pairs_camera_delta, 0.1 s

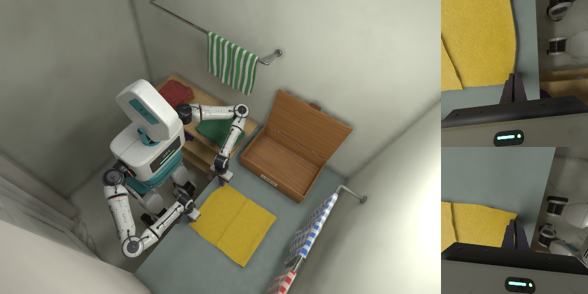R -161 406 1473, 4 57 82, -80 -48 37, 4. L 10 222 1588, 4 57 82, -80 -48 36, 3. Base. Camera 2303, 5 -51 -86

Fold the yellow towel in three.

R: position x=+4 y=-1 z=-8 rotation rx=-0.1 ry=-0.1 rz=+0.1 grip=+2 | L: position x=+3 y=-2 z=-6 rotation rx=+0.2 ry=-0.1 rz=+0.1 grip=-3 | base forward=+0 left=+0 turn_left=+0.0
